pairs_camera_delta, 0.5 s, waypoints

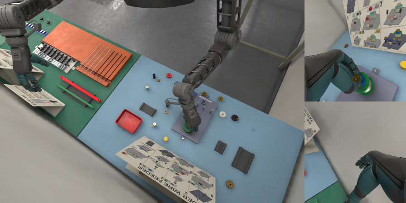R -449 -102 711, 10 40 91, -6 92 -40, 96, tips 15 -12 123, 21 106 124, 4 106 125, -13 107 122. L 192 121 902, 11 41 91, -45 -79 41, 19, tips 16 -30 124, 24 -63 125, 6 -65 125, -10 -40 65. Base. Camera 974, -10 -40 -91

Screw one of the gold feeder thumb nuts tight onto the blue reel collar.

R: position x=+0 y=+0 z=+0 | L: position x=+0 y=+0 z=+0 rotation rx=+1.7 ry=+7.1 rz=+16.0 grip=-16 thumb thumb_x=+2 thumb_y=-23 thumb_z=-8 index index_x=-2 index_y=+11 index_z=-4 middle middle_x=-1 middle_y=+12 middle_z=-5 ring ring_x=+0 ring_y=+0 ring_z=-6 | base forward=+0 left=+0 turn_left=+0.0
